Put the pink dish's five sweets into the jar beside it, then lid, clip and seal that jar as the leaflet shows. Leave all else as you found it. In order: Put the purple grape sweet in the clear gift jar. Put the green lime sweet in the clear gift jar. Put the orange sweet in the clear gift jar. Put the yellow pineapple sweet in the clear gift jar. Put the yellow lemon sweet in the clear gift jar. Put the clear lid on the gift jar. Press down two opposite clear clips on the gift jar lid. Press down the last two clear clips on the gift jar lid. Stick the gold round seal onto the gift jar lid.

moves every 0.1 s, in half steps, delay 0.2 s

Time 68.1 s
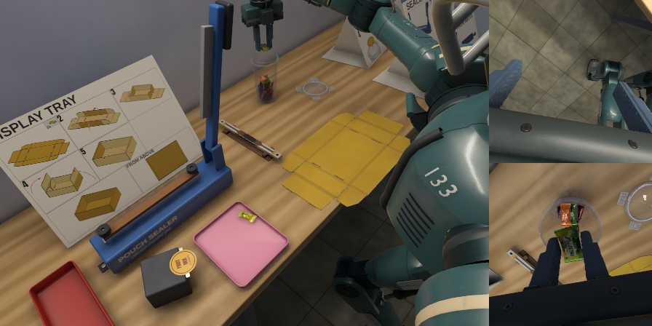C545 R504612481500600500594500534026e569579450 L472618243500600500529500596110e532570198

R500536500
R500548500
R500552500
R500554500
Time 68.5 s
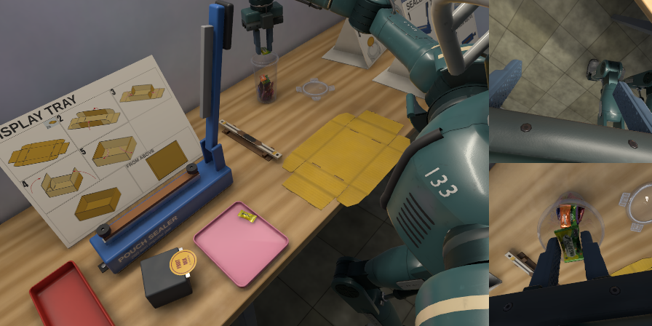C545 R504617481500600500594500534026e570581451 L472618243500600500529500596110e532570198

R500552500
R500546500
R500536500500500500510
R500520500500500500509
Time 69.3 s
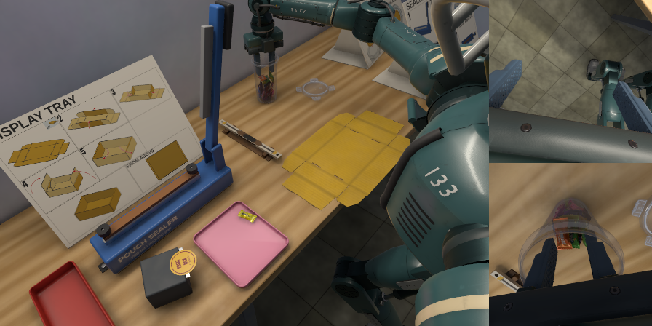C545 R504633481500600500594500534035e572587452 L472618243500600500529500596110e532570198

R499444498
R499418496e488466493
R501410489500498500497e492460492
R512434458500494500500
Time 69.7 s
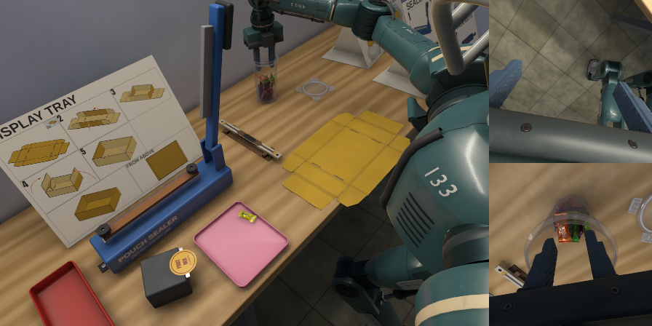C545 R504624481500600500594500534035e571582451 L472618243500600500529500596110e532570198

R522470420500490500500
R528494402498488501500
R528502395498486499500
R528508395498486499500
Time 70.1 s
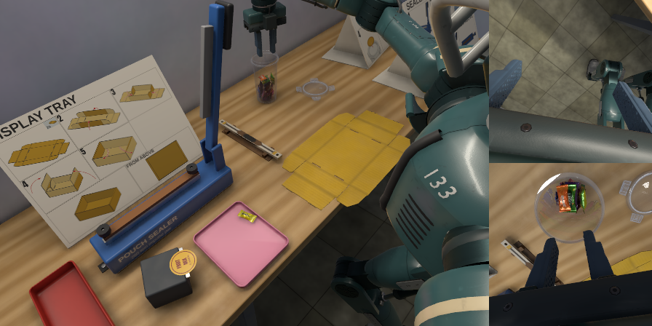C545 R507613469499600501592500539032e579581453 L472618243500600500529500596110e532570198

R530510393498486499500
R530512393498486499500
R530512393498486499500
R530512393498486501500
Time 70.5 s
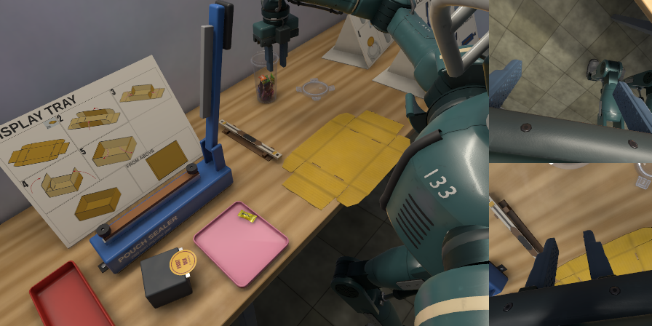C545 R514614447500600501587500549032e585583454 L472618243500600500529500596110e532570198

R530512393498486501500e502494499
R528512393498486499500
R525514392498486499500
R513516391498484499500
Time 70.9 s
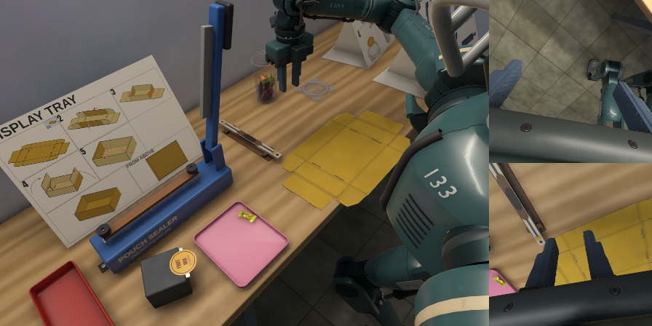C545 R520616425499600501582500558032e586582454 L472618243500600500529500596110e532569198

R498518391498484499500
R480520394498484501500e418484480
R465522400500484500500e406480471
R449524408500484500500
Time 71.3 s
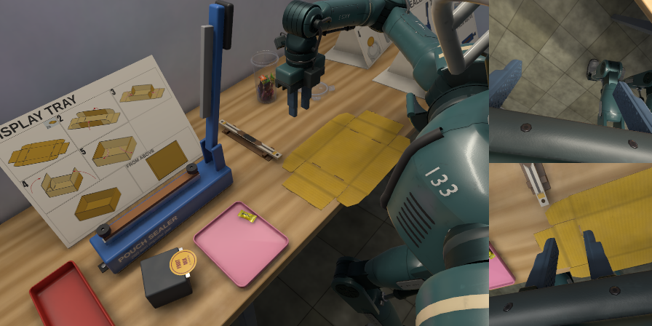C545 R522619402500600500575500567032e573580452 L472618243500600500529500596110e532570198

R434528416498486501500
R430528421498486501500
R428530424498486501500
R429536426500486500500
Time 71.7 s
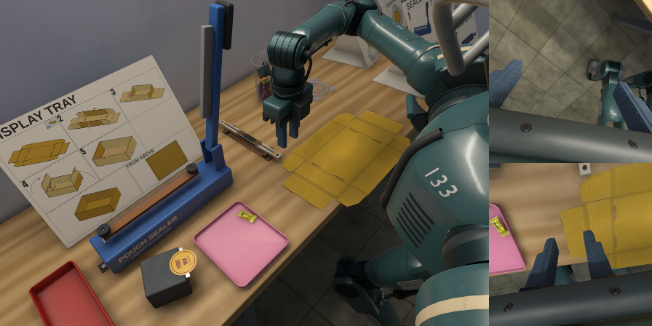C545 R511625382500600501567500575032e551578442 L472618243500600500529500596110e532570198

R430544430500486500500e426510437
R432550431499486502500
R438554436499486502500
R449548449501488502500
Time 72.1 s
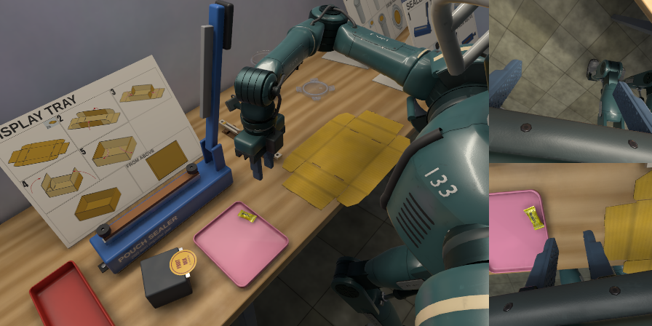C545 R496633366501600501558499581032e534581427 L472618243500600500529500596110e532570198

R464536464501492502500
R481520482
hold
R498500501498500501500
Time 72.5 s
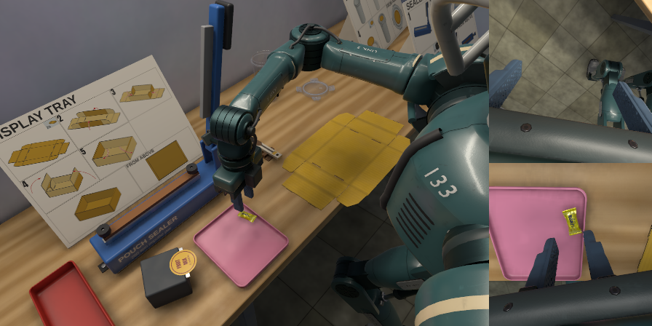C545 R487642356500600501552499585032e527585418 L472618243500600500529500596110e532570198

hold
R500504500
R497522495500498500500
R493542489
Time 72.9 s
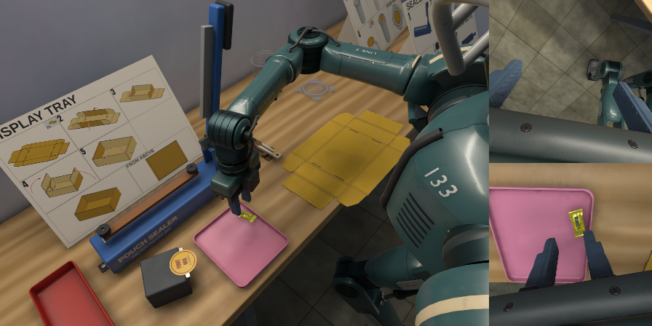C545 R486642356500600500552500585032e527585419 L472618243500600500529500596110e532570198

R494544491500498500500
R497536495
R499528498
R500524500
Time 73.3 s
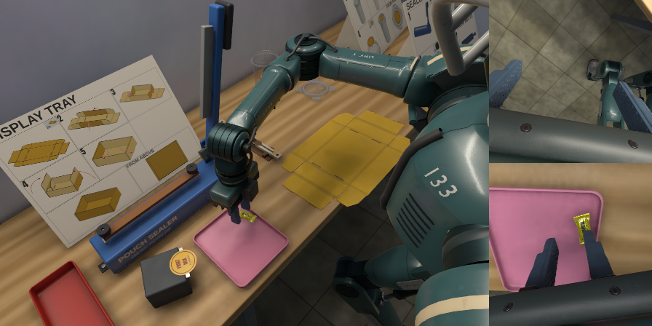C545 R485650354500600500551500586032e526590417 L472618243500600500529500596110e532570198

R500516500
hold
R496504493
R490504486
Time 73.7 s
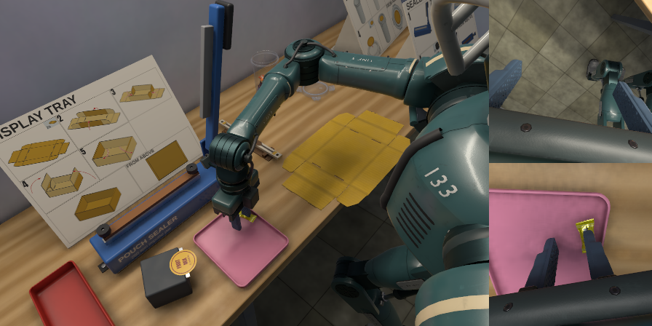C545 R485653354500600500551500586032e526591417 L472618243500600500529500596110e532570198

R489504480
R489502482
R497496495
R506488509
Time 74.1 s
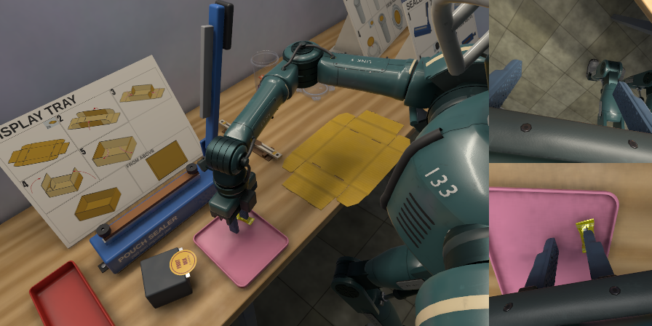C545 R483653351500600500551500586032e524591413 L472618243500600500529500596110e532570198

R512486522
R514492523
R510496514
hold
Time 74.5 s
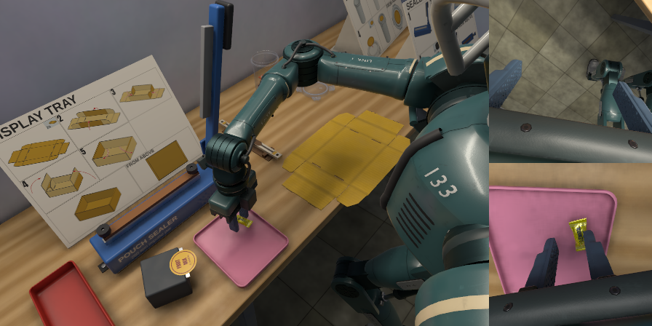C545 R485652353500600500551500586032e526590417 L472618243500600500529500596110e532570198

R500500500
hold
R500502500
R500510500
R499518502
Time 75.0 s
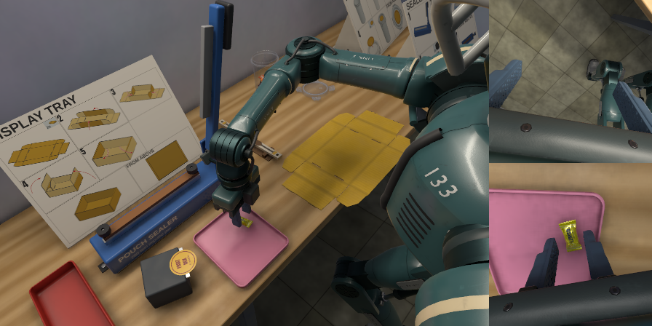C545 R485651354500600500551500586032e526590418 L472618243500600500529500596110e532570198

R499520502
R501520502
R500512500
hold
